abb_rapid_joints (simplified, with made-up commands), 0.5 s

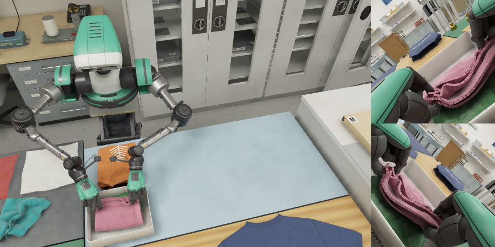R joints 106 36 -105 86 53 -30 48, 696 -64 871, 30 13 -94, 83 44 33, 1, tips 18 36 124, 17 59 125, 7 45 62, -10 43 56, -22 41 51. L joints 78 35 -69 93 27 -59 59, 687 87 862, 32 -8 -95, -94 7 -32, 0, tips 14 -37 124, 16 -59 124, 6 -45 63, -10 -43 56, -22 -42 51. Torso joints 174. Base. Camera 1429 210 2077, -69 11 -71, 16 99 -1
T_ROB_R: MoveAbsJ [105.6,36.3,-104.8,86.1,53.1,-29.7,47.7], v10, fine, tool0;
T_ROB_R: g_MoveTo 1.1;
T_ROB_R: Set_thumb [17.8,35.9,123.9];
T_ROB_R: Set_index [16.7,59.4,124.9];
T_ROB_R: Set_middle [6.6,44.6,62.4];
T_ROB_R: Set_ring [-10.0,43.3,55.8];
T_ROB_R: Set_little [-21.8,41.4,50.9];
T_ROB_L: MoveAbsJ [77.5,35.3,-69.5,92.6,26.6,-58.8,59.5], v10, fine, tool0;
T_ROB_L: g_MoveTo 0.0;
T_ROB_L: Set_thumb [14.2,-37.1,123.7];
T_ROB_L: Set_index [16.4,-58.9,124.5];
T_ROB_L: Set_middle [6.4,-44.6,62.9];
T_ROB_L: Set_ring [-10.1,-43.4,55.8];
T_ROB_L: Set_little [-21.8,-41.7,50.9];
Set_torso [174.2];
Set_base [0.0,0.0,0.0];

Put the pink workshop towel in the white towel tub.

T_ROB_R: MoveAbsJ [106.4,36.4,-105.4,85.4,56.2,-29.6,45.1], v20, fine, tool0;
T_ROB_R: g_MoveTo 13.3;
T_ROB_R: Set_thumb [14.9,26.5,124.1];
T_ROB_R: Set_index [14.6,66.7,125.0];
T_ROB_R: Set_middle [6.7,43.9,73.6];
T_ROB_R: Set_ring [-9.9,41.6,61.5];
T_ROB_R: Set_little [-21.3,39.9,57.3];
T_ROB_L: MoveAbsJ [77.9,35.5,-69.2,92.2,28.2,-59.0,58.4], v10, fine, tool0;
T_ROB_L: g_MoveTo 12.3;
T_ROB_L: Set_thumb [14.9,-27.2,124.9];
T_ROB_L: Set_index [14.8,-67.1,125.5];
T_ROB_L: Set_middle [6.4,-43.2,70.3];
T_ROB_L: Set_ring [-10.0,-41.7,61.7];
T_ROB_L: Set_little [-21.8,-40.4,56.0];
Set_base [0.0,0.1,0.0];
